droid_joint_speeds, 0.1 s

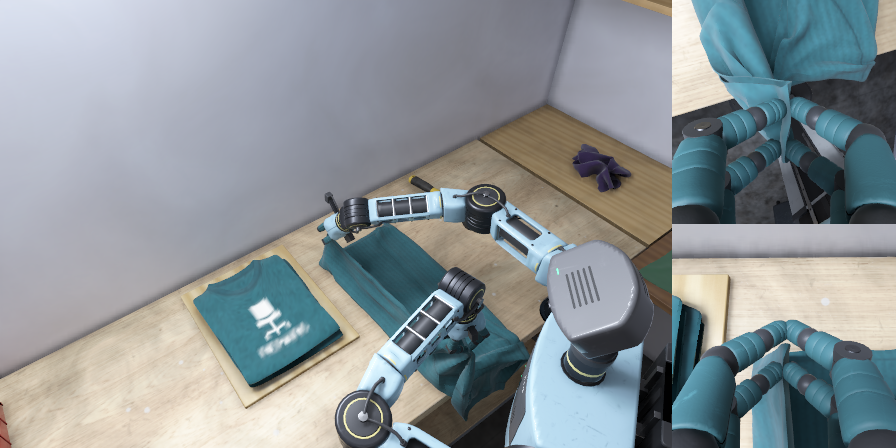R joints 91 39 -98 65 -119 63 -26, 710 -341 1000, 54 -28 -79, -48 -88 -2, 0, tips 19 -3 131, 19 6 133, -19 6 130, -19 -7 130. L joints 94 2 -80 110 -81 87 -25, 257 -114 1059, -10 -18 -98, -68 -71 20, 0, tips 19 10 129, 19 -6 127, -19 -9 128, -19 7 128. Torso joints 717. Base. Camera 193 542 2049, 35 -62 -71, -89 -44 -5

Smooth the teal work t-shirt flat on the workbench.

[-0.04, 0.10, -0.05, 0.08, -0.08, -0.03, 0.03, 1.00, 0.000, 0.000, 0.000, 0.000, 0.000, 0.000, 0.000, 0.000, 0.000, 0.000, 0.000, 0.000, -0.11, -0.18, -0.08, -0.06, -0.16, -0.19, -0.29, 1.00, 0.000, 0.000, 0.000, 0.000, 0.000, 0.000, 0.000, 0.000, 0.000, 0.000, 0.000, 0.000, 0.000, 0.000, 0.000, 0.00]
